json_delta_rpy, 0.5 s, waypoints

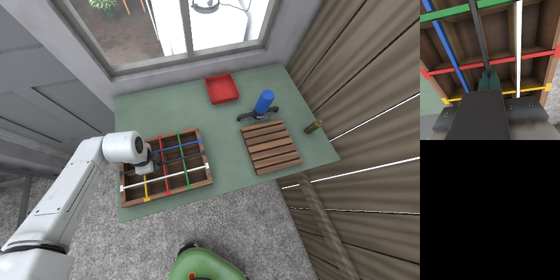R 520 477 46, 0 0 -100, -75 -67 0, 5. Base. Head 27 67. Camera 494 221 644, 34 17 -92, 45 -89 0

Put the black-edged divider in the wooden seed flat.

{"arm": {"position": {"x": 0.0, "y": 0.0, "z": 2.2}, "rotation": {"roll": 0.0, "pitch": -0.1, "yaw": 0.1}, "grip": 0.23}, "base": {"forward": 0.1, "left": -0.1, "turn_left": 0.0}, "head": {"pan": -0.2, "tilt": 0.0}}
